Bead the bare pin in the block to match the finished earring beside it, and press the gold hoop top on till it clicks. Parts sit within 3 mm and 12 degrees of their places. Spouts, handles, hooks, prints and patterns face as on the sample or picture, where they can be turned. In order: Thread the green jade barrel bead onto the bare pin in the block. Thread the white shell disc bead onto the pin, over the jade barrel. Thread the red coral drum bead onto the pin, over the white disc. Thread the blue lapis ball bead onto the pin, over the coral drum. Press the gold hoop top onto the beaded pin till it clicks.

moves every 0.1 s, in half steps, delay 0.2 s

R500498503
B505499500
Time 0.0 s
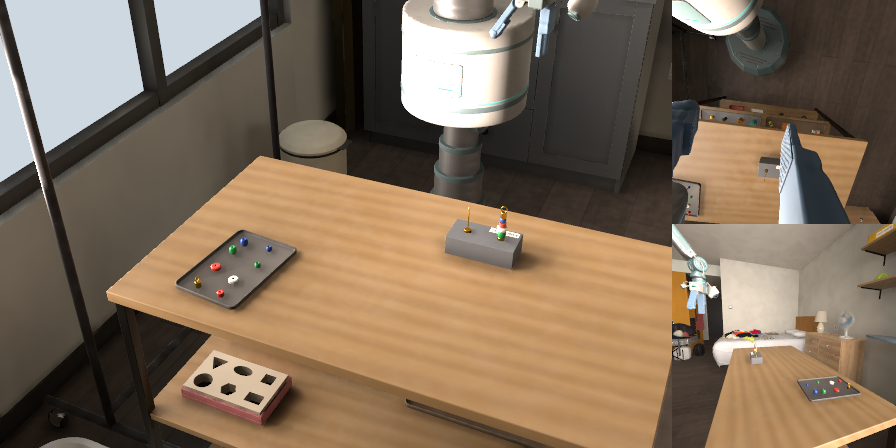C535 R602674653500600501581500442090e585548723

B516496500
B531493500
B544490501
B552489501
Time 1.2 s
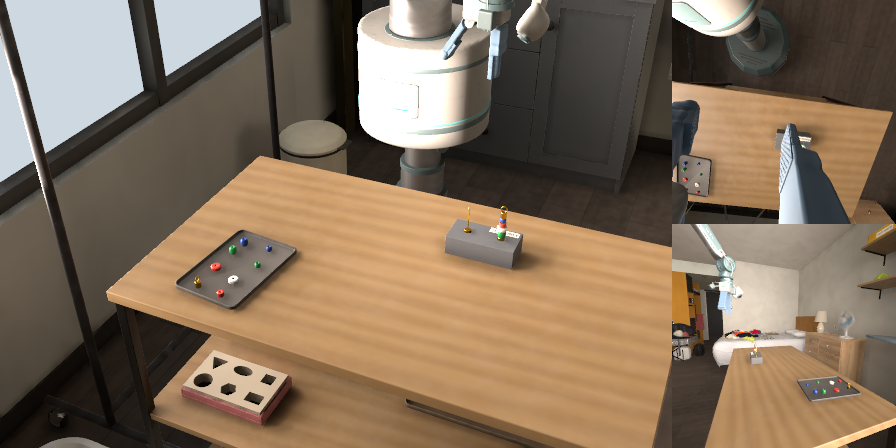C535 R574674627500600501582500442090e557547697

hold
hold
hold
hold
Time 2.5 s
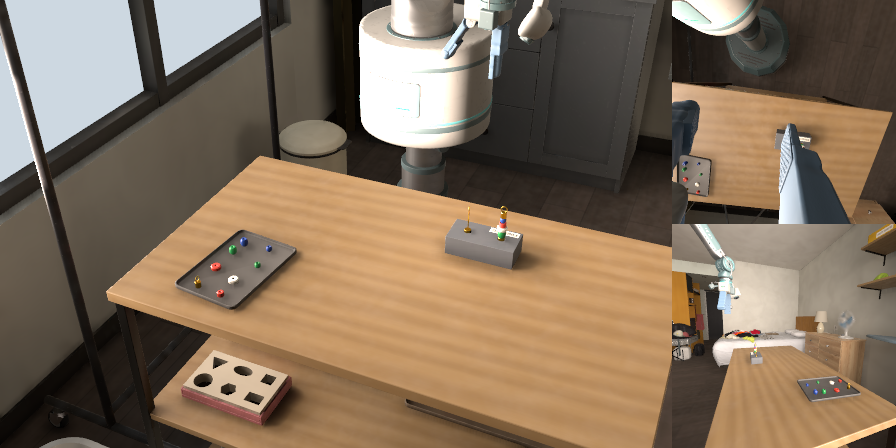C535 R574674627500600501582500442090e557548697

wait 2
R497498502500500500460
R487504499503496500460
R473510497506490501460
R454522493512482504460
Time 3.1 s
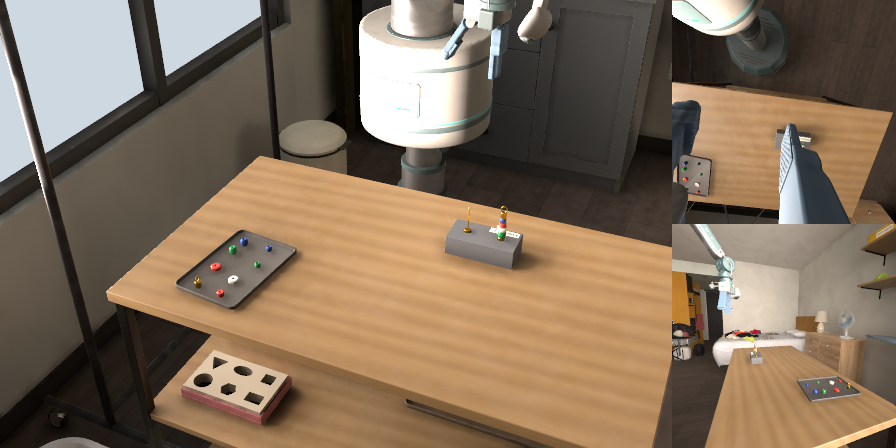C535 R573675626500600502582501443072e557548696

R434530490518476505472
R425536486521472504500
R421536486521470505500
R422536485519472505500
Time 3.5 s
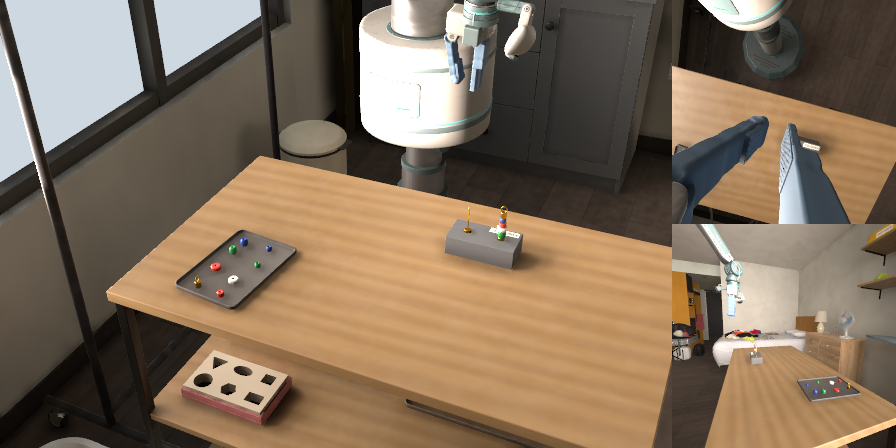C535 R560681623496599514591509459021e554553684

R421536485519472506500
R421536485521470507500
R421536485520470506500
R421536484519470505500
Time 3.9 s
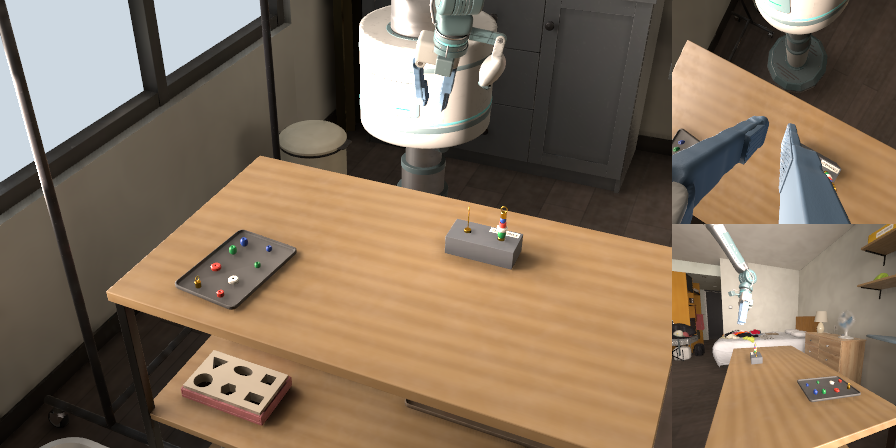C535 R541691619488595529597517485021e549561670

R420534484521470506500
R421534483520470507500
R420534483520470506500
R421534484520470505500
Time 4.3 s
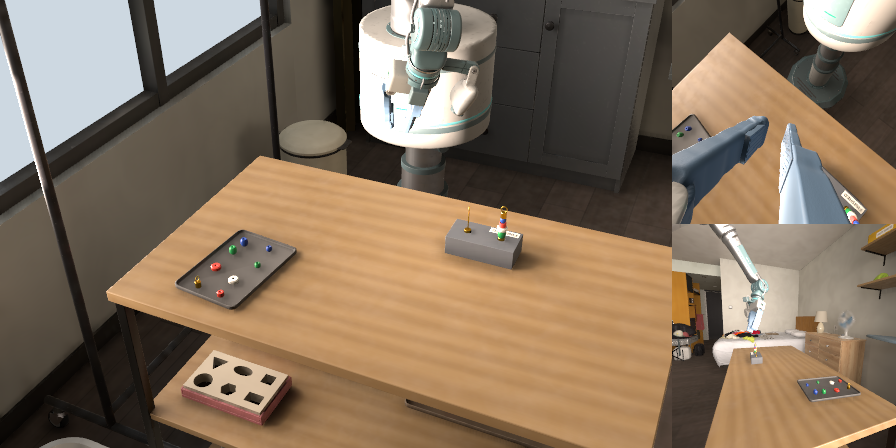C535 R525698615478590539598521507021e544572657

R419536483519472507500
R420534483519470506500
R420534481519470507500
R422534480519470506500
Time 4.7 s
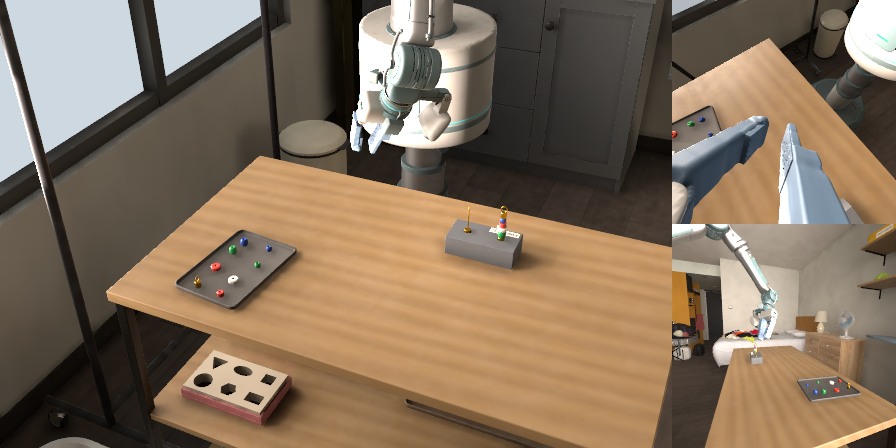C535 R505707610465581547592520535021e538585648

R421534482519470505500
R419534480519470506500
R420534480519470507500
R421534480519468507500
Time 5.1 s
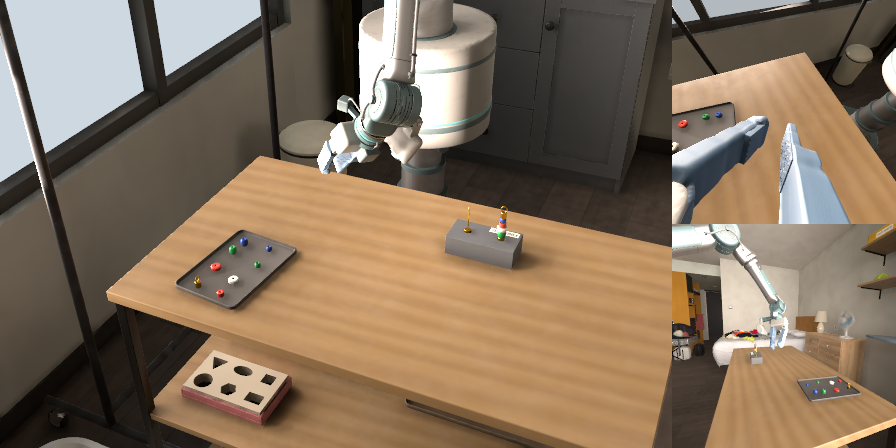C535 R490714606453573550583516554021e532599640

R422534480518468505500
R420534479518470506500
R421534478519470506500
R421534478520468506500
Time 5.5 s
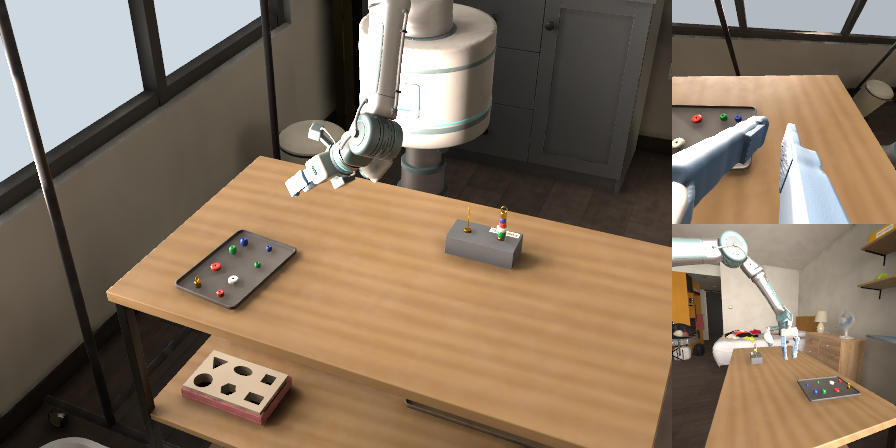C535 R473723602440564548568509573021e527613636

R421532477519468507500
R422532477518468507500
R421534478518470505500
R424534478516472505500
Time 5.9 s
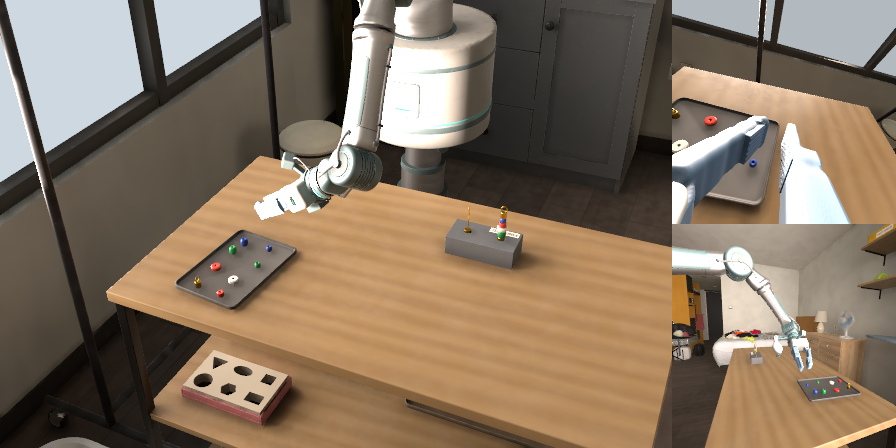C535 R455731597428554543550498587021e521628634

R428532478513476505500
R449522483508486503500
R467512490501494502500
R486502496
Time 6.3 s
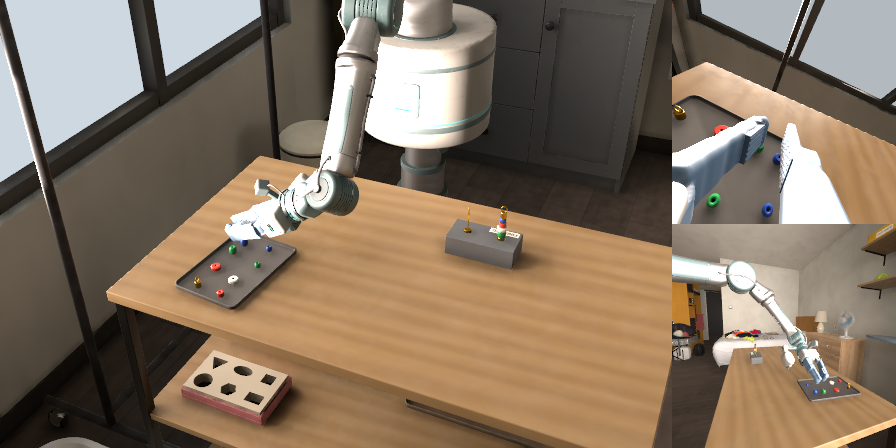C535 R440738592421548537536488593021e515642634

R496500501
hold
hold
R501496502
hold
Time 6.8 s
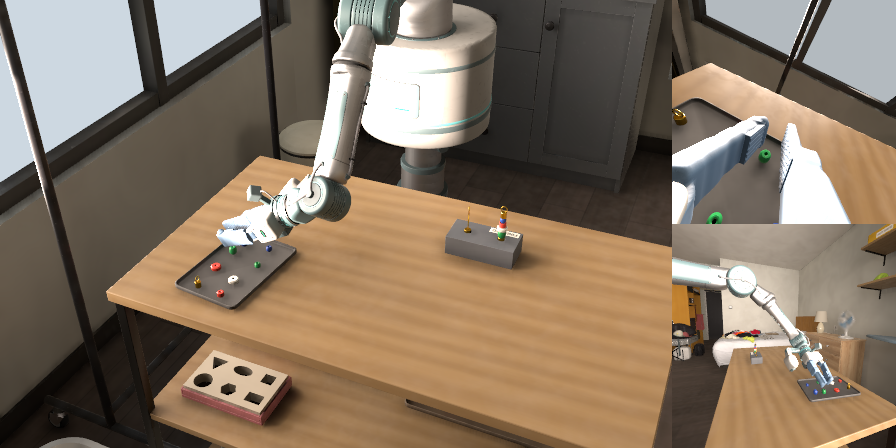C535 R438739591420548535535490593021e514643635

R501494502
R501494504
R501494504
hold
hold
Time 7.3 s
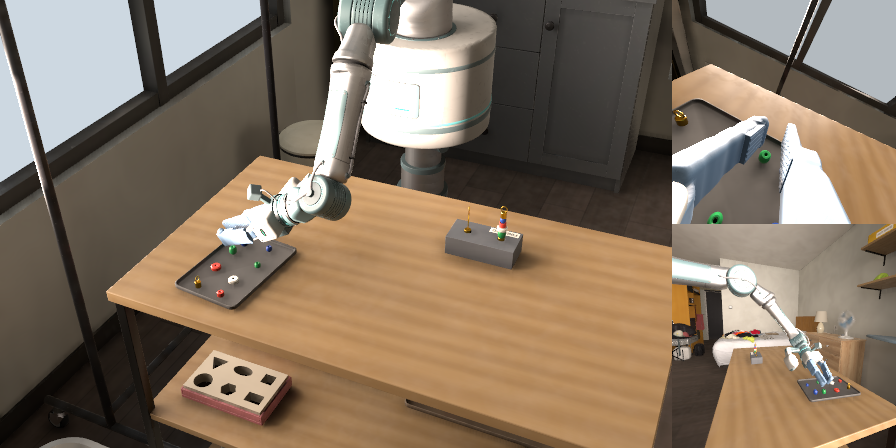C535 R438738591420548535535490593021e514642635

R499506502
R499514502
R497524503
R496528501
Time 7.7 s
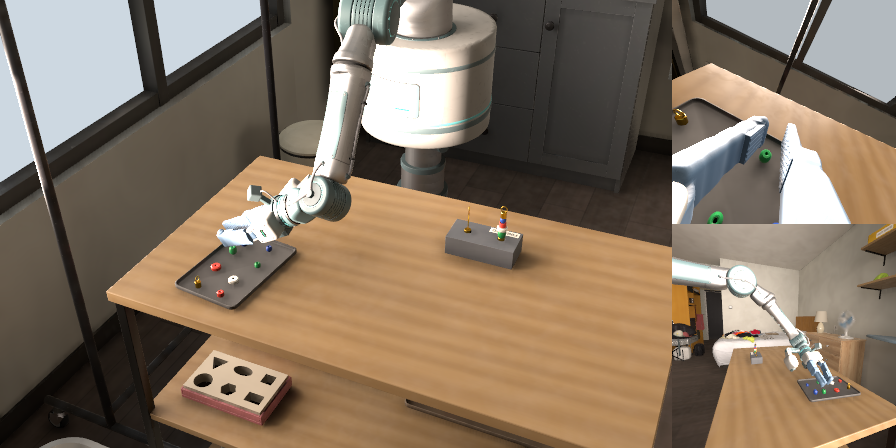C535 R438741591420548535535490593021e514644635

R499528502
R499518502
R501510502
R501506502
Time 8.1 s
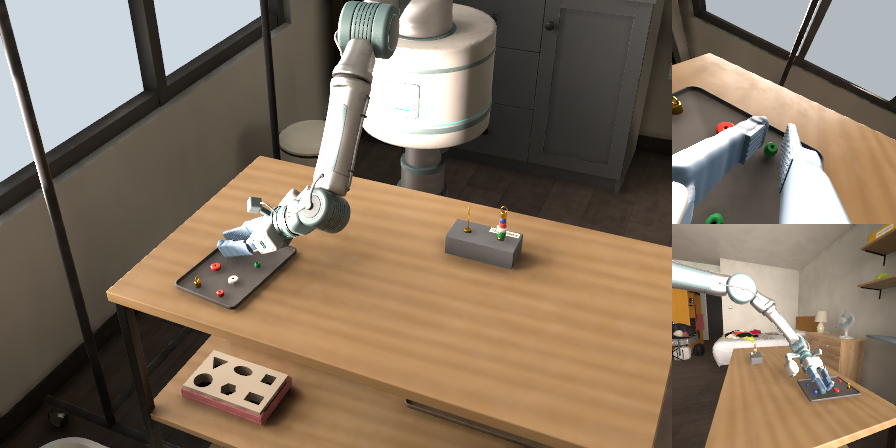C535 R437746591420548536535490593021e514651635

R501502502
hold
R499498504
hold
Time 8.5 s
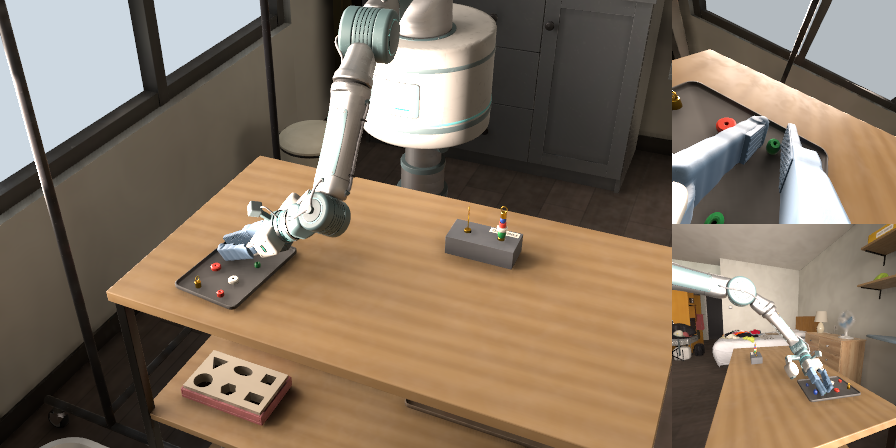C535 R438747591420548535535490593021e514653635

R499498504500500500491
hold
hold
hold
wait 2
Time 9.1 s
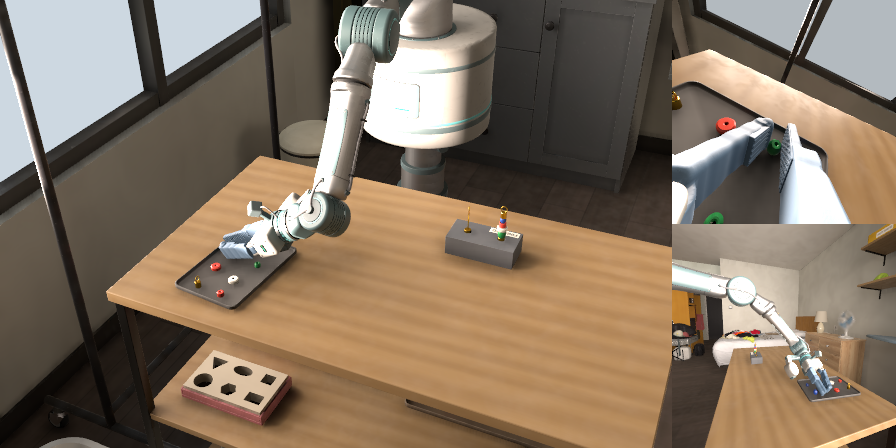C535 R438747591420548535535490593015e514653635

R501486504
R507474502500498500500
R529460500500492500500
R556456501500486500500
R581460500500480500500
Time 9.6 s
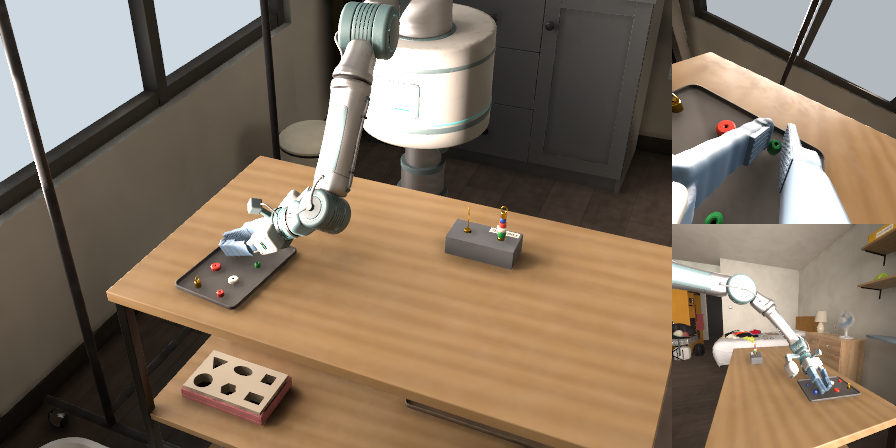C535 R439744591419548534534489594015e515645634

R594472499500476498500
R597476499500476498500
R598476498500476500500
R598478498500474500500
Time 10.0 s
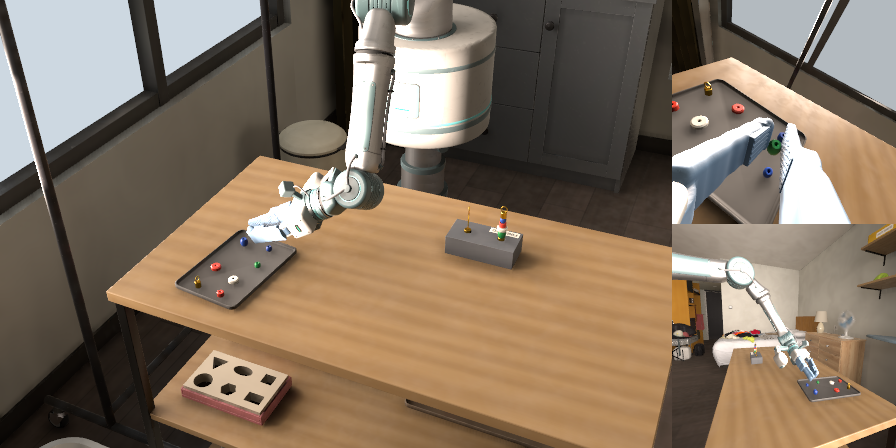C535 R460736590414548518515490598015e527627632

R598478499500474500500
R598476498500474500500
R598476497502474498500
R599476499502476498500
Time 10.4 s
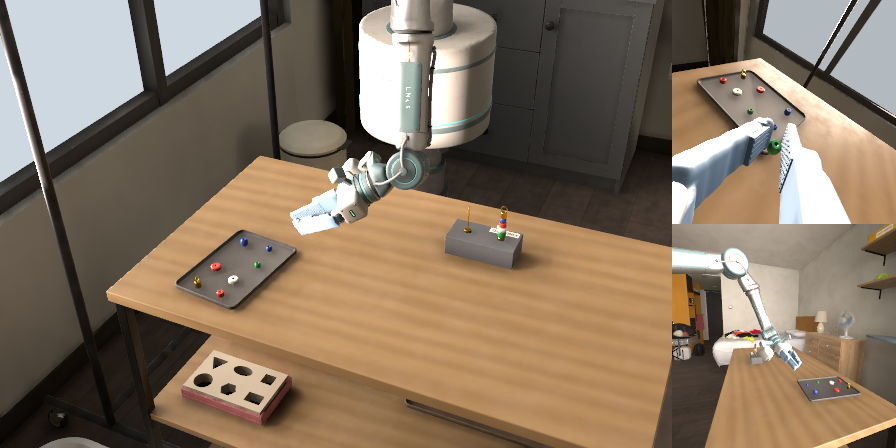C535 R479732590412548502497490599015e542616633

R600476498500476500500
R599476497500474500500
R598478499500474500500
R598476498500474500500
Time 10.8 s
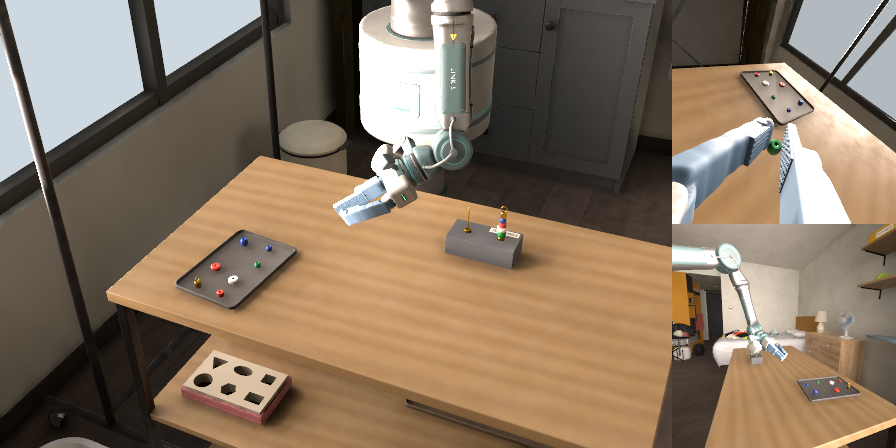C535 R501728589414548485478489597015e557607635

R600476497500474500500
R600476498500474500500
R600476499500474500500
R600476499501474498500
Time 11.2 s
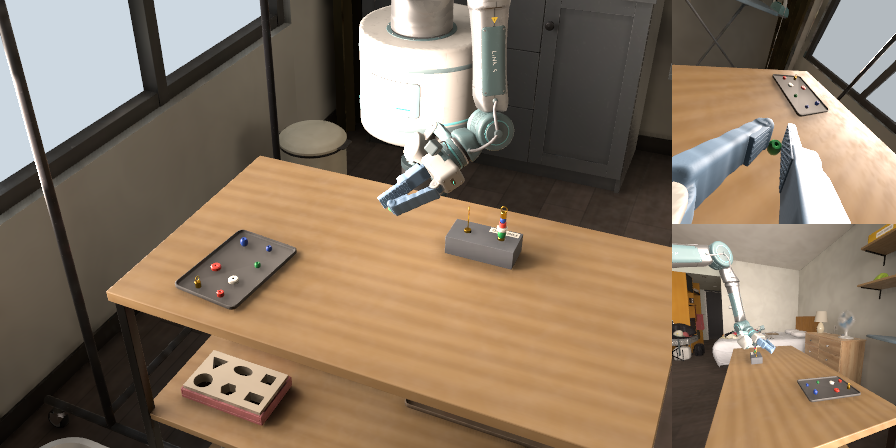C535 R526722588419548466456489589015e571601640

R599478499499474497500
R592486501500478500500
R582494500500482500500
R558502501
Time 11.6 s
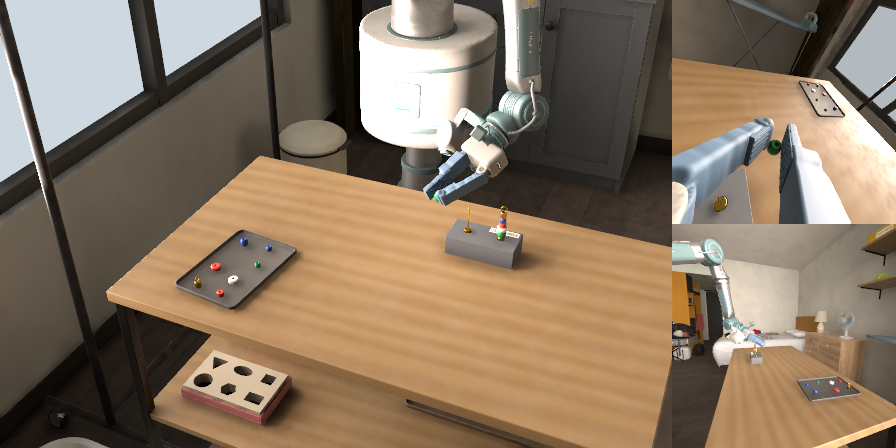C535 R547718587427548452440489579015e583597647

R533504501
R513504501
hold
hold
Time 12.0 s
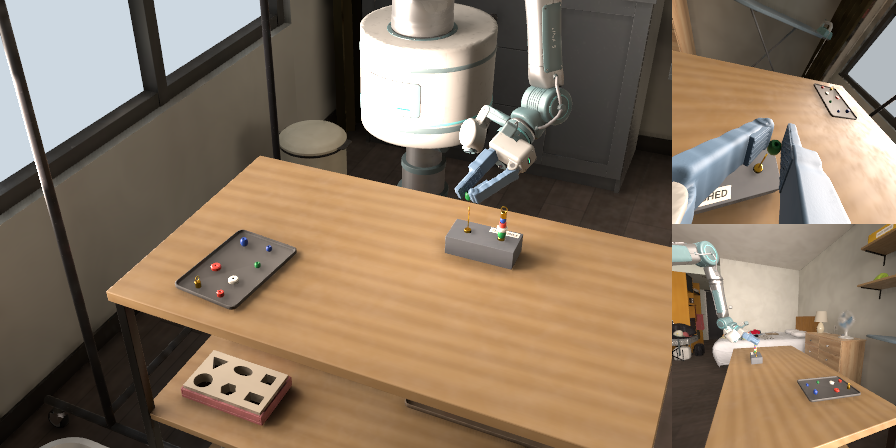C535 R556719587429549449437489577015e589598648

hold
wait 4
R497500503
R496504502
R494508500
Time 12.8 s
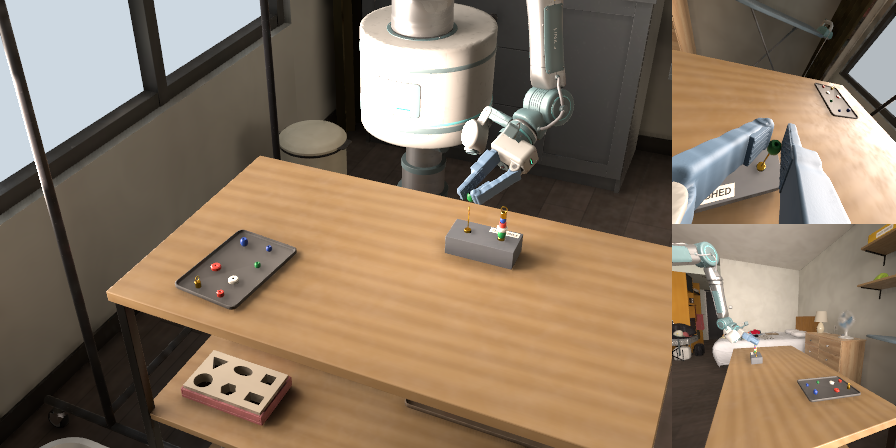C535 R556720587429549449437489577015e589598648

R496508502
R497508503
R499508501
R499508501
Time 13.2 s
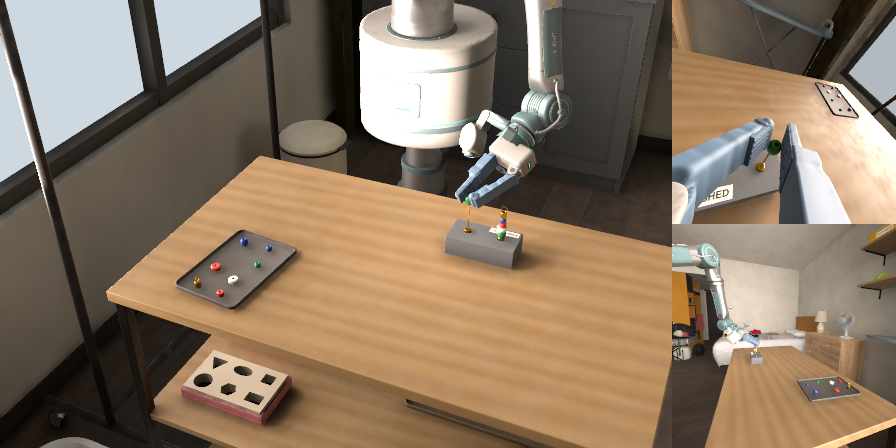C535 R555722587429549449437489577015e589600647

R500508503
R500508503
R500508503
R500508503
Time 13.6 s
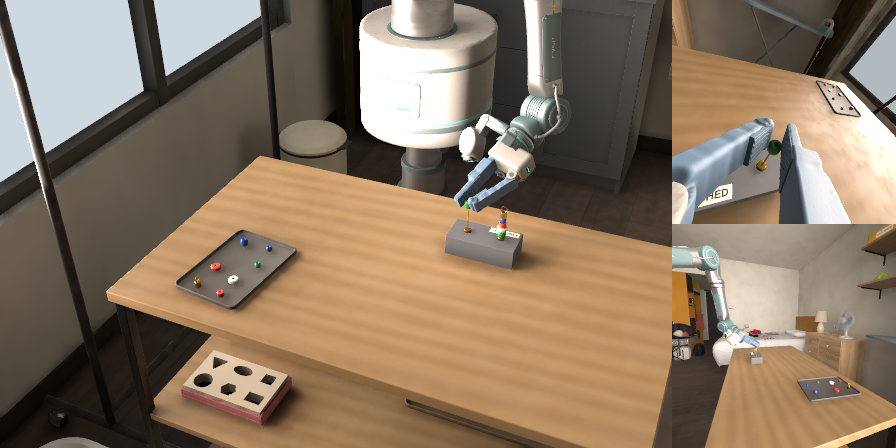C535 R555724587429549449437489577015e589603646

R500508503
R500508503
R500508503
R499508501
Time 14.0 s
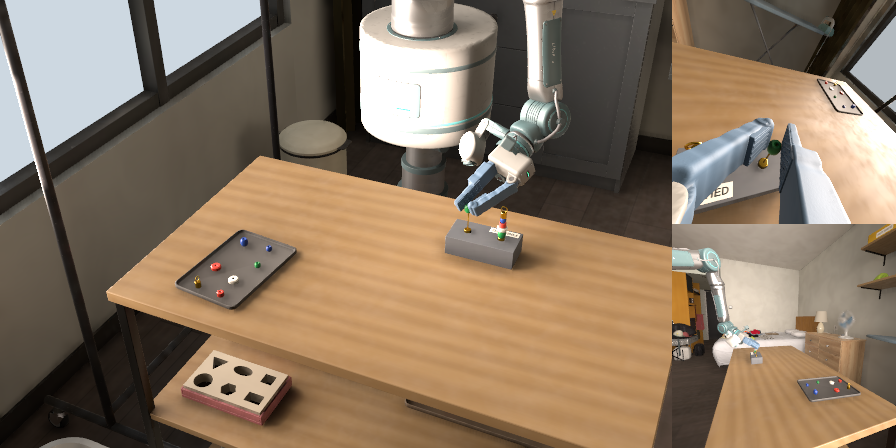C535 R555727587429549449437489577015e589605645

R499508501
R500508503
R500508503
R500508503
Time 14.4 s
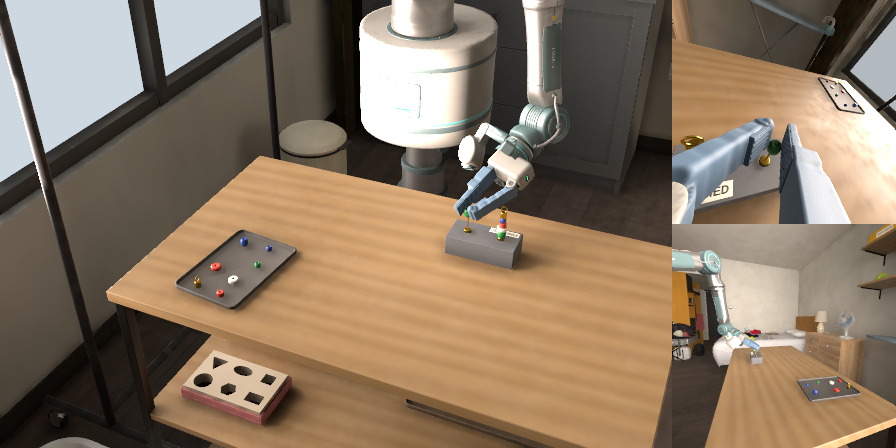C535 R555730587429549449437489577015e590607645

R500508503
R500508503
R499508501
R499508501
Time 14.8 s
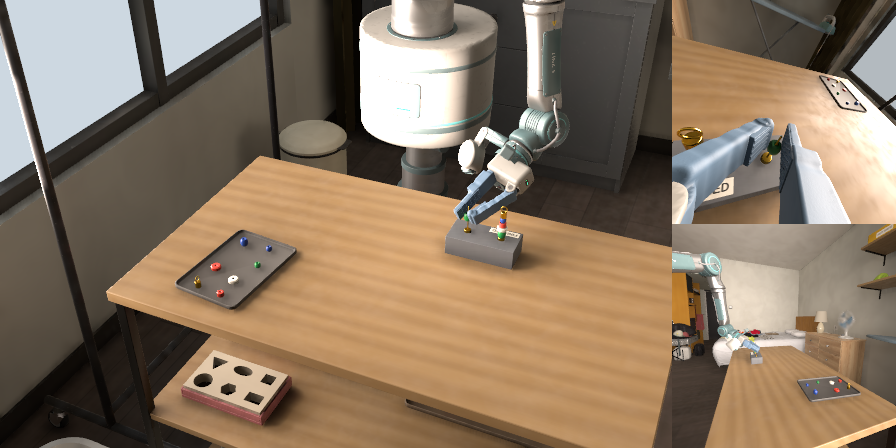C535 R555732587429549449437489577015e590609644

R500510503
R500510503
R500508503
R500508503
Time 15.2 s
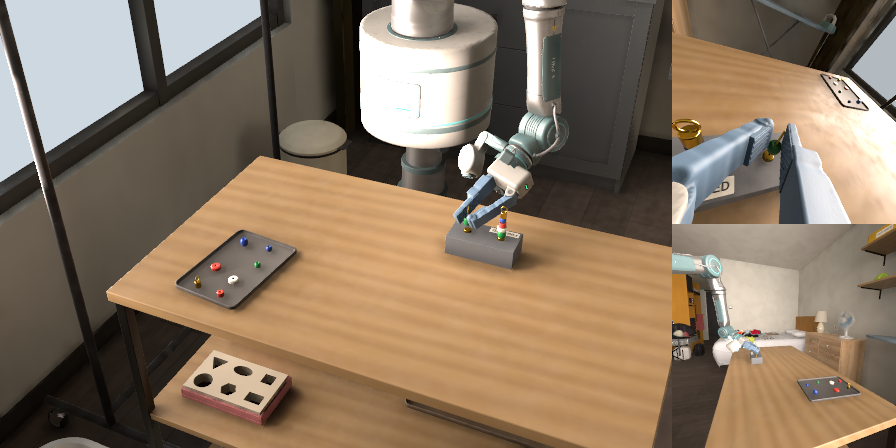C535 R555734586429549449437489577015e590612643

R500508503
R500506503
R500496503
hold
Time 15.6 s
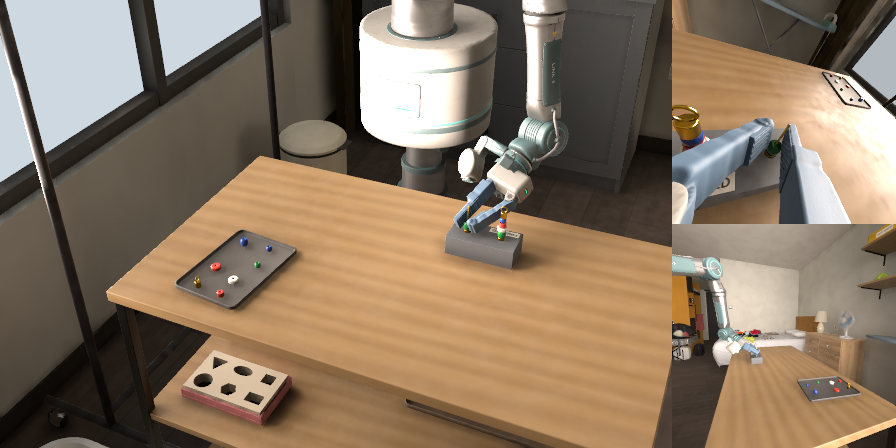C535 R556736586429548449437489577015e591614643

hold
R497498503
hold
hold
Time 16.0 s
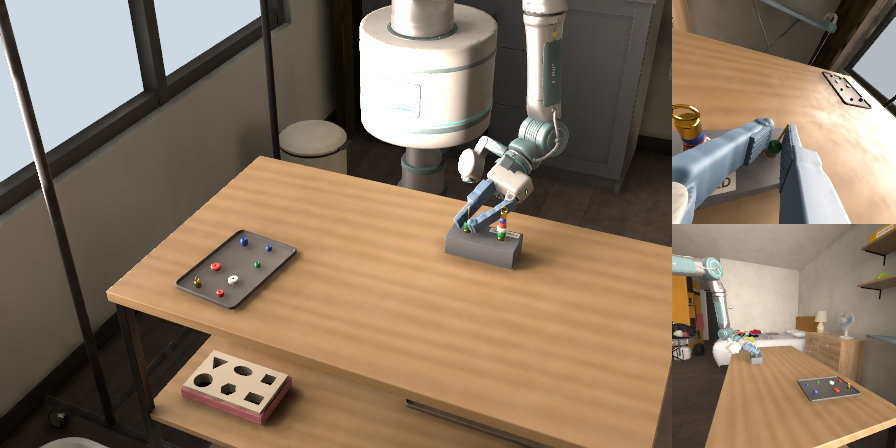C535 R555736586429549449437489577015e591613643

R500498503500500500511
hold
hold
hold
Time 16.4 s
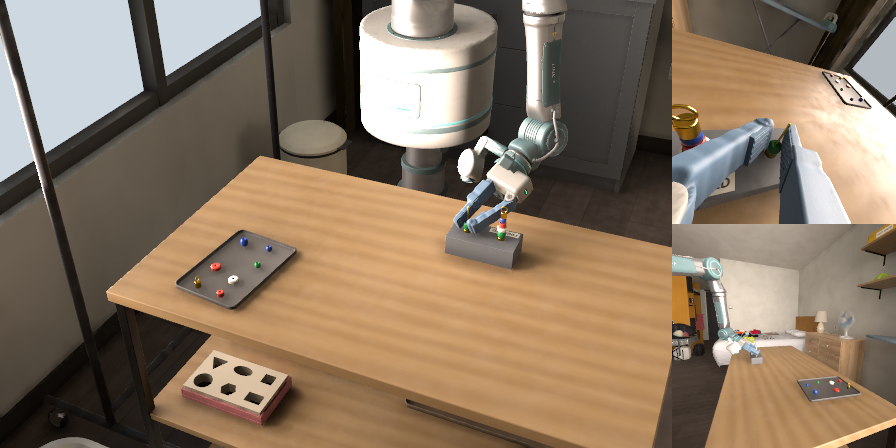C535 R555736586429549449437489577017e591613643

hold
hold
R499484504
R496466504
R494438503
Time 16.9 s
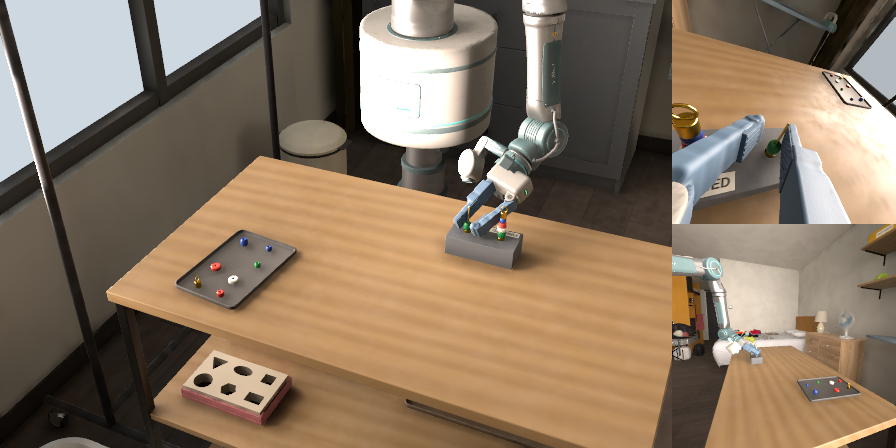C535 R555736587429549449437489577026e591612643

R487422502
R456434494499506501500
R421460487499512501500
R400488484499514501500
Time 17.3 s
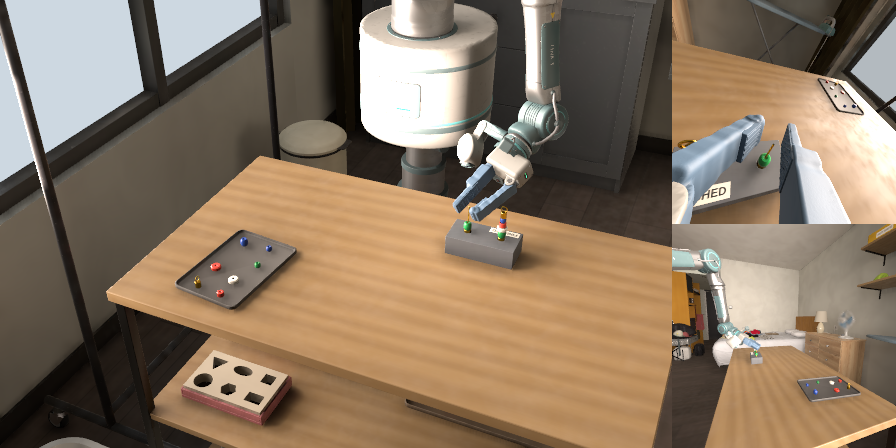C535 R553723587429549449437490577026e586600646

R394504484499516501500
R394512484499516502500
R394512483499516502500
R395514484499518502500
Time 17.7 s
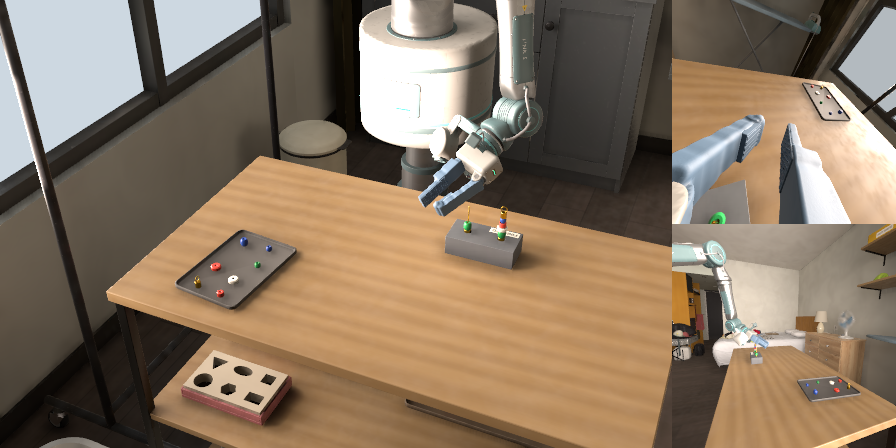C535 R531722582424548457446489584026e571602640

R395514483497518501500
R394514484497516501500
R395512485499516502500
R395514484499516502500
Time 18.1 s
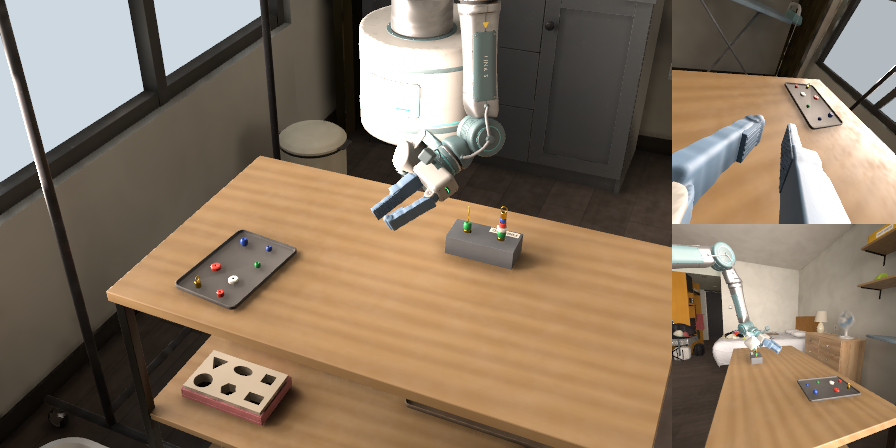C535 R508726578418547467458490590026e556608635

R396514483497516501500
R395514484497516501500
R396512484499516502500
R395512483499516502500
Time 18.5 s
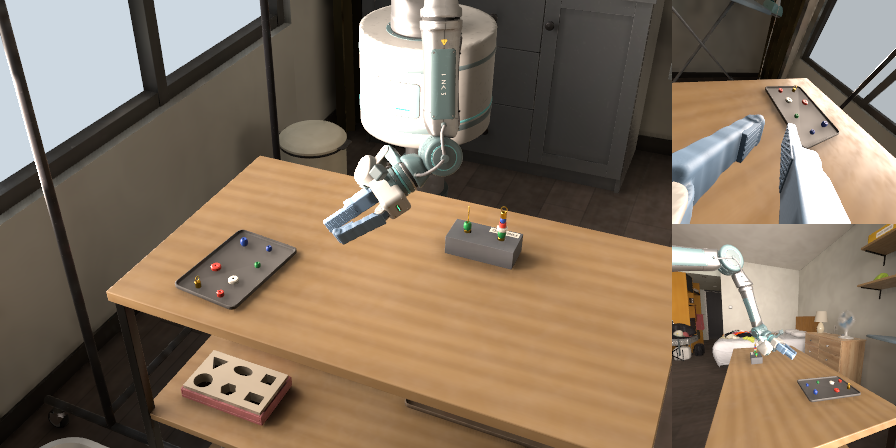C535 R485729574414546478470490595026e541616633

R396512483497516501500
R396514484497516501500
R398514485498514501500
R405514486498512501500
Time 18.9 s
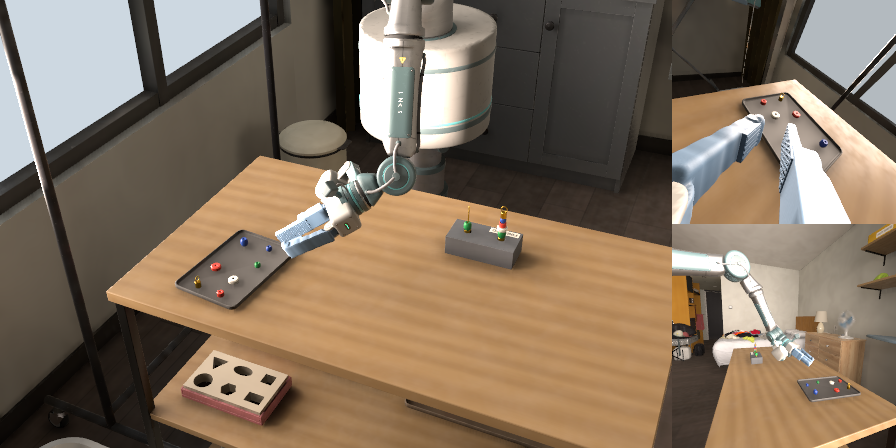C535 R461733570412546489483490598026e528628632

R415516487498510502500
R439514491
R464510494500500500500
R486502498
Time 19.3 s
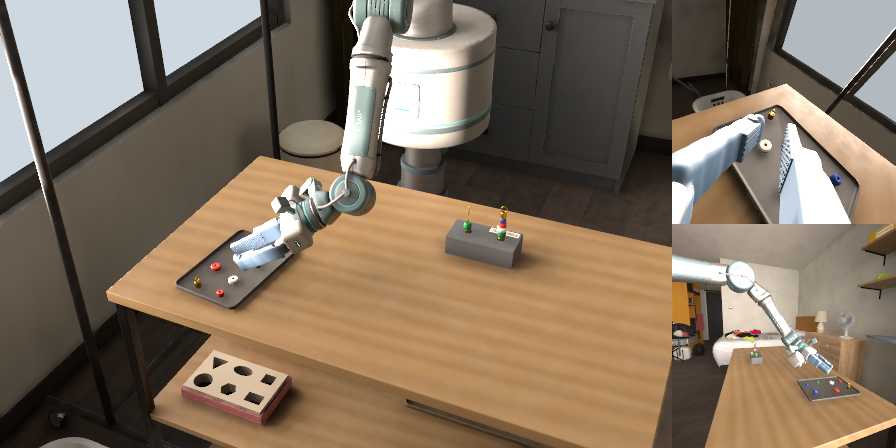C535 R441737566411545497492491599026e518641633

hold
hold
hold
hold
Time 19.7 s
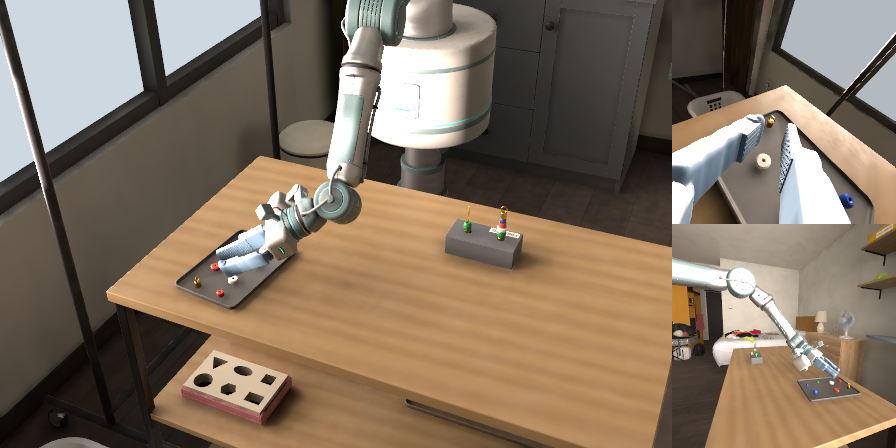C535 R438738566411545497492491599026e517643633

hold
hold
R502496502
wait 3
R499506504
R501518504
